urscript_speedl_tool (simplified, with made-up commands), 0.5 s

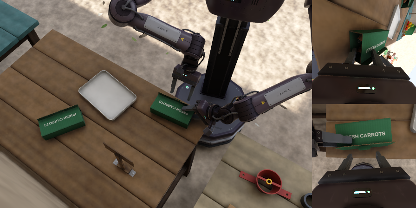R 75 1022 626, -22 88 -41, -88 1 48, 72. L 103 1049 546, -68 64 36, -56 -77 31, 46. Base. Camera 1082, -3 87 49, 100 3 0

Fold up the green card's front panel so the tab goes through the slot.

right: speedl(in_tool([0.020, 0.026, -0.046, 0.00, -0.01, 0.00]), a=5)
right: rq_move(69)
left: speedl(in_tool([0.005, -0.002, -0.058, 0.00, 0.00, 0.00]), a=5)
left: rq_move(147)
set_base([0.000, 0.000, 0.000])
